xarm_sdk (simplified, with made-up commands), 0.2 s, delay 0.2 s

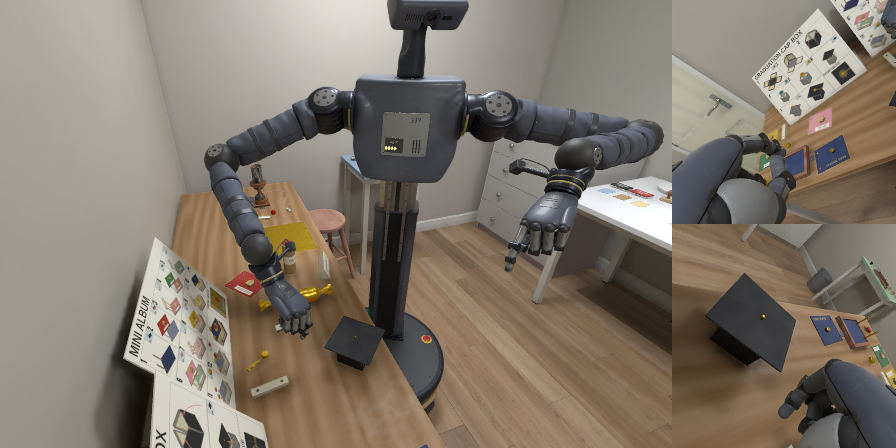R 492 -223 87, 13 -5 -99, 37 93 0, 24, tips 15 19 125, 16 72 125, 6 44 74, -10 40 66, -22 39 59. L 454 259 333, 24 4 -97, -75 64 -16, 0, tips 33 -78 95, 29 -110 121, 5 -40 64, -9 -38 59, -21 -38 54. Base. Camera 1036 -13 711, -85 -17 -49, -19 98 0
right.set_servo_cartesian([491.8, -223.1, 86.7, -179.8, 8.0, 158.6])
right.set_gripper_position(215)
right.move_thumb(15.2, 18.7, 124.8)
right.move_index(15.5, 72.2, 125.5)
right.move_middle(6.1, 43.8, 74.0)
right.move_ring(-9.9, 40.0, 66.1)
right.move_little(-21.6, 38.7, 59.4)
left.set_servo_cartesian([453.5, 259.2, 332.9, -170.9, 10.6, -128.9])
left.set_gripper_position(0)
left.move_thumb(32.8, -77.7, 94.7)
left.move_index(28.5, -109.6, 121.0)
left.move_middle(5.4, -40.5, 64.4)
left.move_ring(-9.4, -37.6, 59.0)
left.move_little(-21.4, -37.8, 54.2)
base.move(0.0, 0.0, 0.0)

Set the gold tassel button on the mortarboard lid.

right.set_servo_cartesian([504.1, -297.7, 68.5, -180.0, 13.4, 155.0])
right.set_gripper_position(178)
right.move_thumb(15.2, 22.8, 124.2)
right.move_index(15.6, 70.6, 125.1)
right.move_middle(6.1, 42.8, 74.1)
right.move_ring(-9.9, 41.0, 66.2)
right.move_little(-21.1, 39.2, 59.9)
left.set_servo_cartesian([453.4, 259.0, 333.0, -170.9, 10.6, -128.9])
left.move_index(28.4, -110.2, 120.9)
left.move_middle(5.4, -40.4, 64.4)
left.move_ring(-9.4, -37.5, 58.9)
left.move_little(-22.0, -38.0, 54.0)
